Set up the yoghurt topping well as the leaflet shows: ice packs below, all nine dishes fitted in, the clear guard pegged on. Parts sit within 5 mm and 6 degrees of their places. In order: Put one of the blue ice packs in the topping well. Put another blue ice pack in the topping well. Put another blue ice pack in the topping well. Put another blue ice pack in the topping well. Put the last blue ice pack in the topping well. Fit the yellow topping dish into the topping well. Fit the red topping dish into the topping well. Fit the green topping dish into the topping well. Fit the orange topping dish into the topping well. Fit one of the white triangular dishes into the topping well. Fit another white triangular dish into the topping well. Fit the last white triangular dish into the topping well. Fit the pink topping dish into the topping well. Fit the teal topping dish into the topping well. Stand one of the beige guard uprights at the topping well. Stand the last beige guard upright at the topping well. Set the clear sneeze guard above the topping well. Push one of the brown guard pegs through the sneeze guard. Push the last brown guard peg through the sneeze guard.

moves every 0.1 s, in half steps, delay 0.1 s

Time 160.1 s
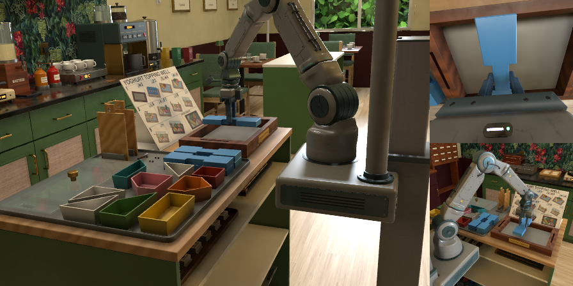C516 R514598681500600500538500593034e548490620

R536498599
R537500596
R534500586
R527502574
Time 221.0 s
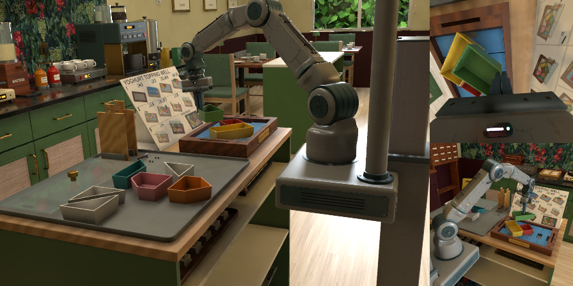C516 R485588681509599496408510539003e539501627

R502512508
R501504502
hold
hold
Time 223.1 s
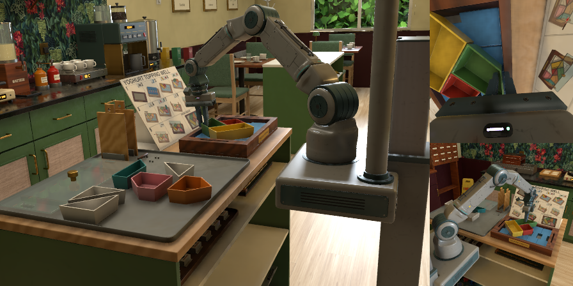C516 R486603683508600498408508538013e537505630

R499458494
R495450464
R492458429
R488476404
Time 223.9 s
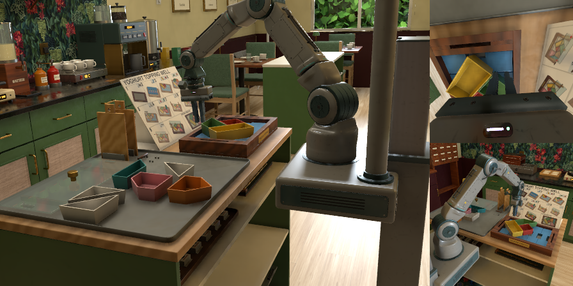C516 R482594655508600499408508538013e540490613

R488506391
R488504391
R487504389
R487506389
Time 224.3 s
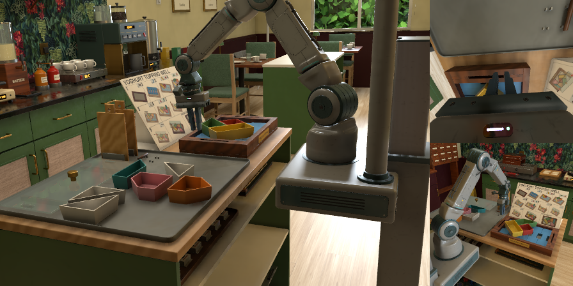C516 R479595631508600499408508538013e539485603

R488506391497500499500
R488506391
R489506388499500498500
R487506389
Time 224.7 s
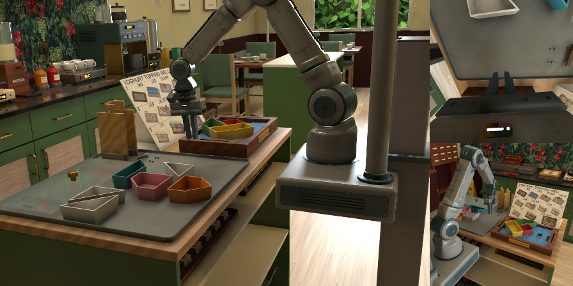C516 R476597607508600498408509538013e537483594

R486504392
R488506391
R488506391
R488506391
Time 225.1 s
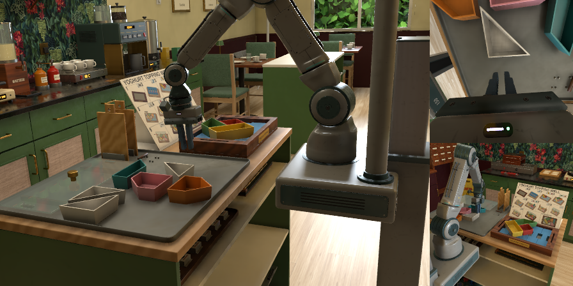C516 R474598583509600498408509538013e534482585

R488506391497500499503
R487506389
R486506392
R489508402
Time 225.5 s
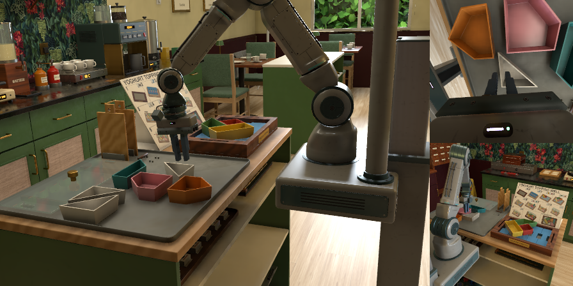C516 R471599559509600497408510538016e529484576

R489508415
R493514443
R497520472
R500516491
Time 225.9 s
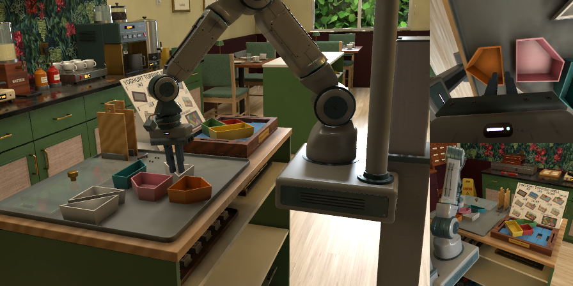C516 R469602543509600497408510538016e524487571

hold
hold
hold
R498516501
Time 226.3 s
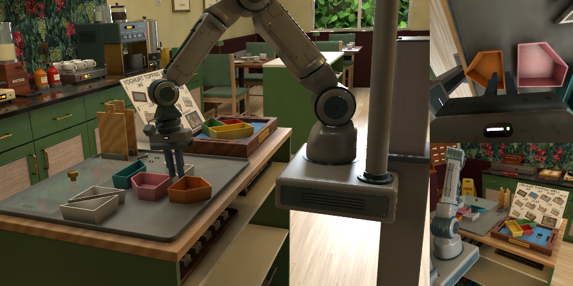C516 R469604543509600497408510538016e524487571

R500534500
R500538500
R501530502
R501518502
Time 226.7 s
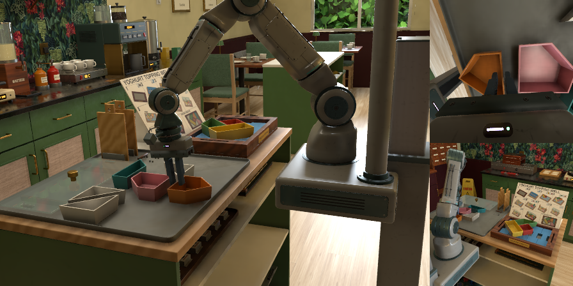C516 R468611543509600497408510538016e520491570

hold
hold
R500500500500500500484
hold
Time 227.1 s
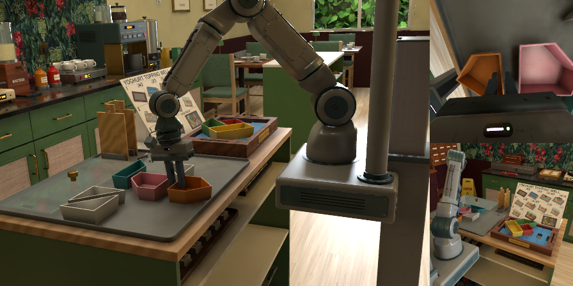C516 R469612543509600497408510538003e519491570

R500500500
hold
R500496500
R500476500
R501452502
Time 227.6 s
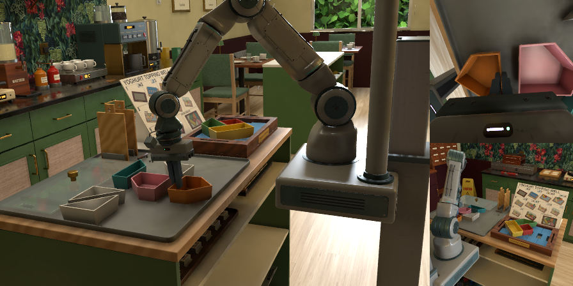C516 R469611543509600497408510538003e520490570

R503428514500504500500
R506416533500510500500
R516440564500518500500
R524474593499524498500
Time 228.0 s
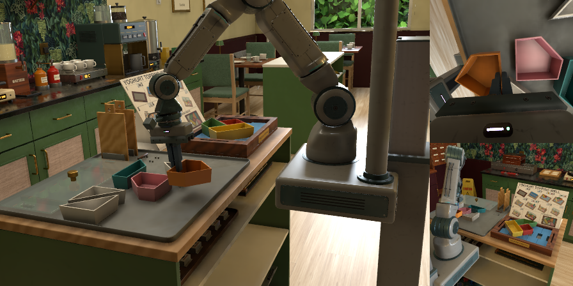C516 R470596548508600496410509543003e531482574

R526492606499528498500
R527494608500528500500
R527494608500528500500
R527494608500530500500
